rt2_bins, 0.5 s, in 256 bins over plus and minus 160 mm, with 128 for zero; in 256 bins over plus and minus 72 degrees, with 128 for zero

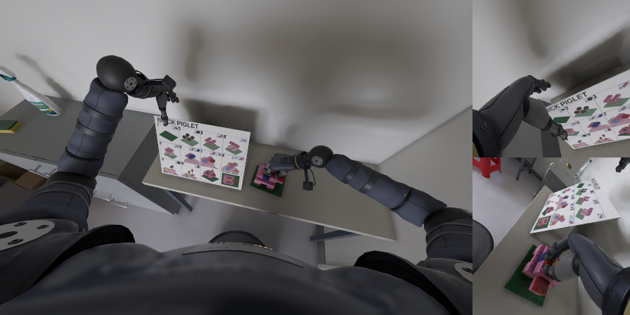R 423 -131 884, 3 2 -100, 23 97 3, 7, tips 15 36 124, 24 56 125, 6 59 125, -11 43 56, -22 42 51. L 536 282 1110, 0 0 -100, -100 0 0, 96, tips 15 12 123, 21 -106 124, 4 -106 125, -13 -107 122, -28 -104 102. Base. Camera 118 6 1508, 52 5 -85, 9 -100 0

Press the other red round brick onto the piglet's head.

0 130 128 128 128 128 128 255 128 128 128 128 128 128 128 128 128 128 128 128 128 128 128 128 128 128 128 128 128 0 128 128 128 128 128 128 128 128 128 128 128 128 128 128 128 128 128 128
